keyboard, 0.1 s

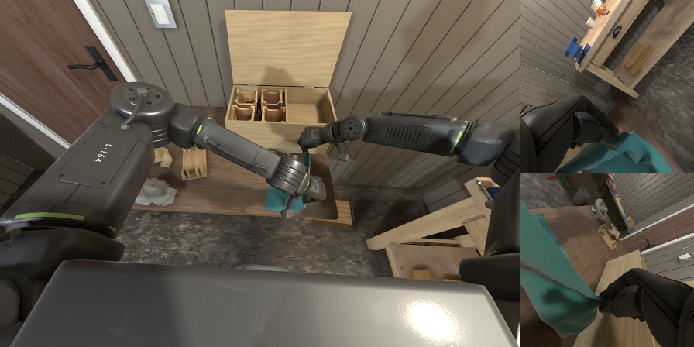R 165 492 424, 1 94 34, -98 -5 17, 0, tips 12 38 105, 22 40 105, 4 42 105, -9 36 47, -18 35 42. L 143 491 221, -4 98 21, -100 -4 0, 0, tips 12 -38 105, 20 -37 104, 6 -42 107, -8 -36 47, -18 -35 43. Base. Head 3 57. Camera 613, 0 84 54, 100 0 0

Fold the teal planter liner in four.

R> a3 f1 l2 L> a7 f1 w1 l2
